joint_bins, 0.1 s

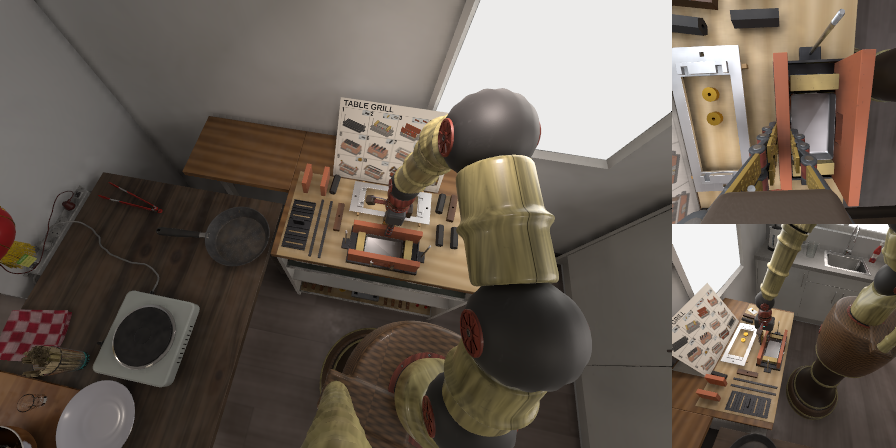R joints -23 27 42 93 0 18 103, 484 195 89, -1 -1 -100, -99 -17 1, 18. Torso joints 420. Base. Camera 34 216 1048, 38 14 -91, 36 -93 0

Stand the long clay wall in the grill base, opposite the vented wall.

128 128 128 128 128 128 128 54 128 128 128 128
